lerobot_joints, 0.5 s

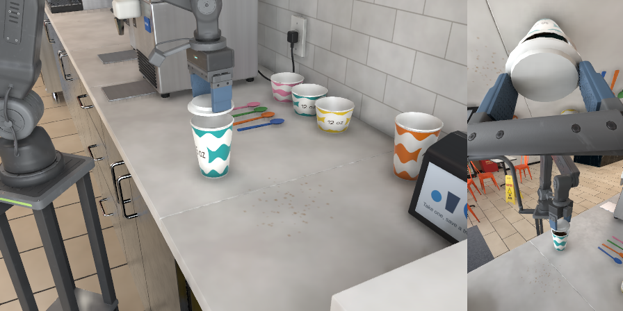R joints -26 11 102 0 67 -22, 377 131 175, 0 0 -100, -75 66 0, 79. Camera 704 -630 500, -30 82 -49, 94 33 -2
{"j1.pos": -26.1, "j2.pos": 11.3, "j3.pos": 102.0, "j4.pos": 0.1, "j5.pos": 66.5, "j6.pos": -22.5, "grip.pos": 84}

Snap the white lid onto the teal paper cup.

{"j1.pos": -26.4, "j2.pos": 12.2, "j3.pos": 103.3, "j4.pos": 0.2, "j5.pos": 64.3, "j6.pos": -22.3, "grip.pos": 81}
